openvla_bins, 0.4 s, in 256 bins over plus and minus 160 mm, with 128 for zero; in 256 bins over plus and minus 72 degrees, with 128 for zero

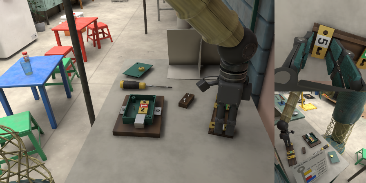R 249 89 676, 7 85 52, 39 -51 77, 38. Camera 1276, -8 -85 -52

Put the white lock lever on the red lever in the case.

128 125 126 128 128 128 43
